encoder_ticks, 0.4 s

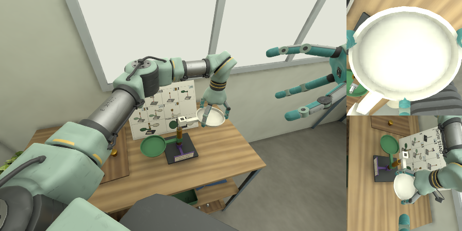R joints 81 35 -38 96 -95 106 -163, 465 -77 1352, -9 84 -54, 95 23 20, 142, tips 0 -82 147, 71 41 147, -71 41 147. L joints 94 14 -94 65 -120 108 -55, 608 80 1087, 0 0 -100, 34 -94 -1, 123, tips 0 73 147, 58 -34 147, -60 -34 147. Torso joints 477. Base. Head 25 42. Camera 105 32 1519, 67 32 -67, 42 -91 0
2974,2448,1617,3145,972,3259,188,142,0,-82,147,71,41,147,-71,41,147,3123,2208,978,2782,686,3282,1425,123,0,73,147,58,-34,147,-60,-34,147,477,0,0,2048,2333,2525

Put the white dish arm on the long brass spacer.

2974,2449,1618,3145,972,3259,187,142,0,-82,147,71,41,147,-71,41,147,3115,2208,980,2783,682,3270,1431,108,0,41,149,21,-12,145,-22,-9,145,477,0,0,2048,2335,2524
